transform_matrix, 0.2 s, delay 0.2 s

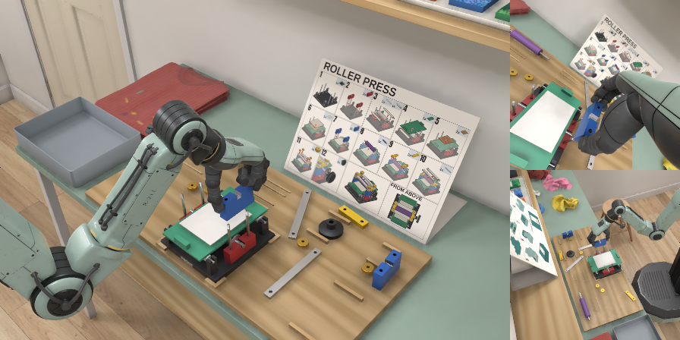R 588 18 203, 0 -1 -100, 97 23 0, 73, tips 19 10 149, 31 103 150, 8 103 150, -13 51 68. Base. Camera 174 -765 965, 40 67 -62, 84 -54 -4
matrix: -0.234 0.972 0.000 0.588 0.972 0.234 -0.007 0.018 -0.007 -0.002 -1.000 0.203; gripper: 0.073; thumb: 0.019 0.010 0.149; index: 0.031 0.103 0.150; middle: 0.008 0.103 0.150; ring: -0.013 0.051 0.068
base: 0.000 0.000 0.000

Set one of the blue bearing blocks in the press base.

matrix: -0.243 0.970 -0.014 0.587 0.970 0.243 0.007 0.017 0.010 -0.012 -1.000 0.187; gripper: 0.058; thumb: 0.020 0.021 0.148; index: 0.030 0.097 0.150; middle: 0.008 0.097 0.149
